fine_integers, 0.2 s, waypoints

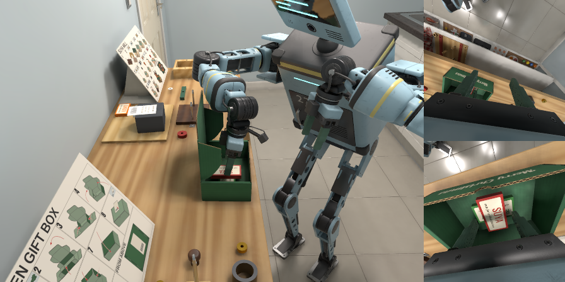R 545 -61 59, 16 -15 -98, 73 69 2, 74. L 406 146 186, 19 -12 -97, 55 83 1, 70. Base. Camera 1161 546 729, -56 -62 -56, -72 69 -4
54457,-6144,5853,11644,26901,-1069,7388,40595,14578,18555,8443,27961,-816,7017,0,0,0

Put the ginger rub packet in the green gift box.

53496,-5109,9288,11640,26906,-1084,7388,40583,14595,18550,8443,27961,-816,7017,6,10,-1
